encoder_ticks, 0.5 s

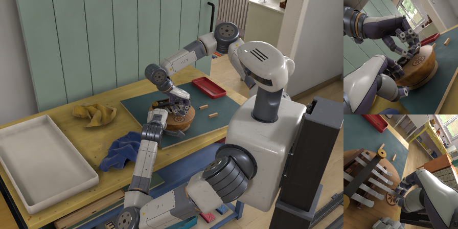R joints 119 29 -123 100 -56 106 0, 439 -200 911, -13 8 -99, -57 -82 0, 7, tips 15 35 124, 24 57 125, 6 57 125, -10 42 58, -21 41 53. L joints 42 20 -54 114 46 -45 4, 476 -129 878, 24 -54 -81, -32 74 -59, 30, tips 15 -24 124, 21 -69 125, 4 -70 125, -12 -70 122, -27 -72 109. Torso joints 568. Base. Camera -140 915 1748, 40 -73 -56, -86 -51 4
3408,2373,644,3183,1407,3258,2051,7,15,35,124,24,57,125,6,57,125,-10,42,58,-21,41,53,2528,2274,1435,3351,2577,1540,2094,30,15,-24,124,21,-69,125,4,-70,125,-12,-70,122,-27,-72,109,568,0,0,2048

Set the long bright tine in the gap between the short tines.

3416,2352,622,3222,1339,3217,2141,0,15,38,124,24,55,125,6,55,124,-10,42,59,-21,40,54,2529,2273,1430,3342,2580,1535,2093,27,15,-24,124,21,-69,125,4,-61,123,-12,-70,122,-27,-72,109,568,0,0,2048
